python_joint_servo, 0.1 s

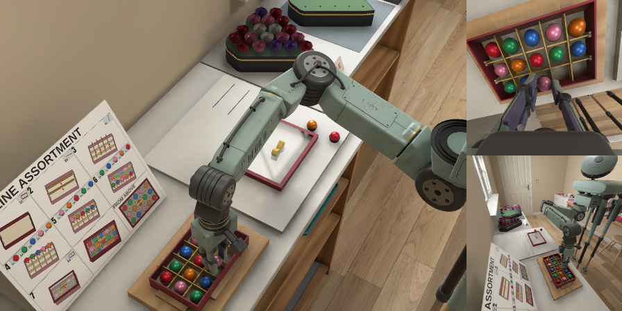R joints 9 106 -90 101 106 -87 107, 599 337 86, 0 -1 -100, -28 -96 1, 26. Torso joints 606. Base. Camera 221 900 1183, 34 -57 -75, -86 -51 0
arm.servo_j([0.165, 1.854, -1.579, 1.765, 1.852, -1.515, 1.874])
arm.gripper.move(0.026)
torso.move(0.606)
base.move(0.000, 0.000, 0.000)

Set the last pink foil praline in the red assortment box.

arm.servo_j([0.166, 1.834, -1.595, 1.777, 1.826, -1.494, 1.882])
arm.gripper.move(0.024)
